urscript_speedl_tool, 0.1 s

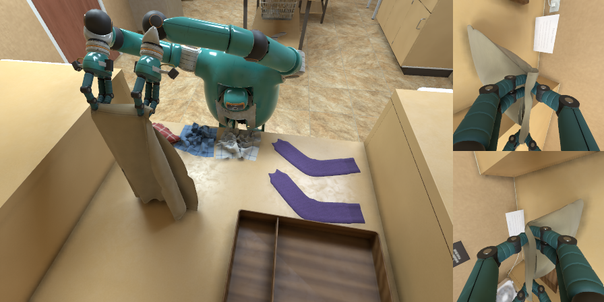R -398 423 539, -9 68 -73, 13 73 67, 0, tips 0 -8 143, 12 7 145, -12 8 145. L -254 421 506, -22 68 -71, -14 -74 -66, 0, tips 0 9 144, 12 -9 146, -12 -8 146. Base. Camera 878, -4 77 64, 100 5 0

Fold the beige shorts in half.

speedl(in_tool([-0.028, -0.130, 0.010, 0.29, -0.04, -0.10]), a=5) # right
rq_move(255) # right
set_thumb([0.000, 0.000, 0.000]) # right
set_index([0.000, 0.000, 0.000]) # right
set_middle([0.000, 0.000, 0.000]) # right
speedl(in_tool([0.037, 0.126, 0.006, -0.29, 0.01, 0.03]), a=5) # left
rq_move(255) # left
set_thumb([0.000, 0.000, 0.000]) # left
set_index([0.000, 0.000, 0.000]) # left
set_middle([0.000, 0.000, 0.000]) # left
set_base([0.000, 0.000, 0.00])
